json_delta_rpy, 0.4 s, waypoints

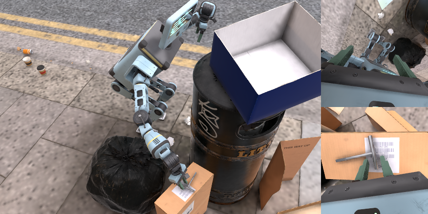R 575 -753 574, 37 -7 -93, -17 -99 1, 32. L 360 231 904, -24 -11 -96, 36 -93 2, 110. Camera 775 -1381 1950, -29 61 -74, 93 37 -6

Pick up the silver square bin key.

{"right": {"position": {"x": -0.4, "y": -0.2, "z": -7.5}, "rotation": {"roll": 0.0, "pitch": 0.0, "yaw": -0.1}}, "left": {"position": {"x": -0.1, "y": 0.1, "z": 0.0}}}
